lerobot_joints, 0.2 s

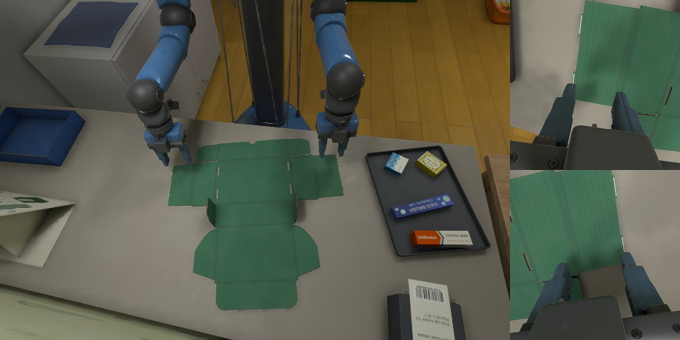R joints -2 10 90 1 -90 -5, 539 -192 71, 17 3 -98, 13 -99 -1, 57. L joints 5 2 101 0 -92 2, 484 250 71, 17 1 -98, 13 -99 1, 42. Torso joints 757. Base. Camera 911 143 719, -47 -14 -87, -11 99 -9
{"right_j1.pos": -2.2, "right_j2.pos": 10.1, "right_j3.pos": 90.3, "right_j4.pos": 1.4, "right_j5.pos": -90.4, "right_j6.pos": -4.8, "right_grip.pos": 61, "left_j1.pos": 4.9, "left_j2.pos": 1.6, "left_j3.pos": 100.8, "left_j4.pos": 0.1, "left_j5.pos": -92.4, "left_j6.pos": 2.3, "left_grip.pos": 45, "t1.pos": 757.2, "forward.pos": 0.0, "left.pos": 0.0, "turn_left.pos": 0.0}

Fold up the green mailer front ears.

{"right_j1.pos": -6.6, "right_j2.pos": 4.7, "right_j3.pos": 96.2, "right_j4.pos": -4.7, "right_j5.pos": -90.8, "right_j6.pos": -2.1, "right_grip.pos": 26, "left_j1.pos": -2.1, "left_j2.pos": -3.2, "left_j3.pos": 105.3, "left_j4.pos": -6.0, "left_j5.pos": -93.1, "left_j6.pos": 8.6, "left_grip.pos": 10, "t1.pos": 757.1, "forward.pos": -0.1, "left.pos": 0.0, "turn_left.pos": 0.0}
